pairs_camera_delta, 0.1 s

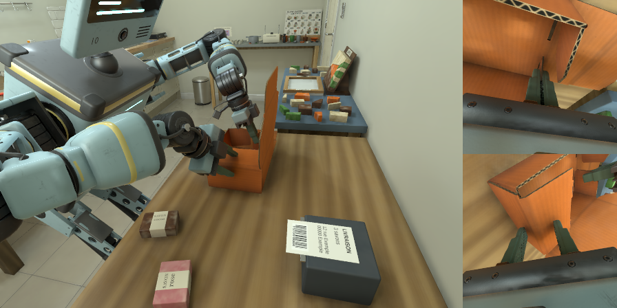R -2 25 657, 57 35 75, 19 -94 30, 45. L 84 -51 849, 43 82 37, 24 -50 83, 2. Base. Camera 438, -5 -86 -51

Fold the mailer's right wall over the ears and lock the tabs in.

R: position x=+11 y=+3 z=+5 rotation rx=-10.1 ry=-0.2 rz=+2.6 grip=-1 | L: position x=+0 y=+7 z=+3 rotation rx=+0.0 ry=+0.4 rz=+0.9 grip=-2 | base forward=+0 left=+0 turn_left=+0.0
